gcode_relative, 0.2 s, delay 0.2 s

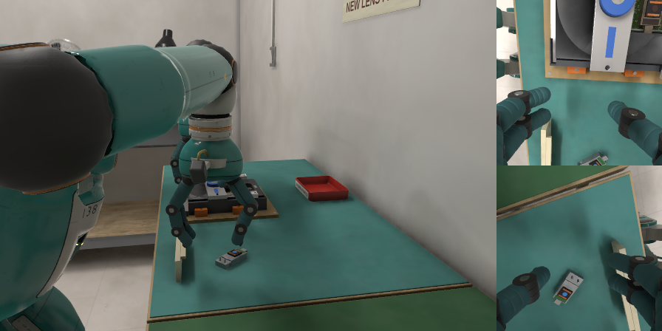R 374 -226 76, -1 0 -100, -98 19 1, 56, tips 0 -37 145, 12 36 147, -12 36 147. L 360 -10 93, -1 1 -100, 100 8 -1, 55, tips 0 37 145, 12 -35 147, -12 -36 147. Base. Camera 372 -767 324, 10 96 -26, 99 -10 0

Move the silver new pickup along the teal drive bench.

T1 G91 G1 X11.2 Y18.5 Z-1.2 A0.0 B0.2 C-11.6 S55.8
T2 G91 G1 X9.0 Y36.7 Z-0.5 A0.1 B0.9 C0.0 S55.6
